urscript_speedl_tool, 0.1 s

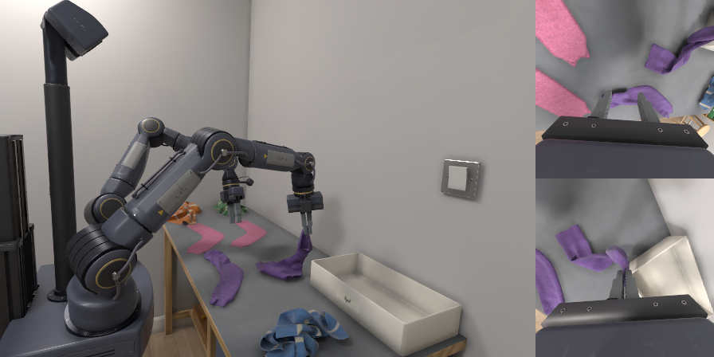R 142 304 965, 16 98 8, 99 -16 -4, 3. L -111 329 1137, 16 95 -27, 50 -31 -81, 46. Base. Camera 1231, 1 14 99, 100 -4 0

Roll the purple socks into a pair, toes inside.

speedl(in_tool([-0.067, -0.006, -0.007, -0.04, -0.06, 0.59]), a=5) # right
rq_move(254) # right
speedl(in_tool([0.028, 0.030, 0.026, 0.14, -0.06, 0.00]), a=5) # left
rq_move(149) # left
set_base([0.000, 0.000, 0.00])
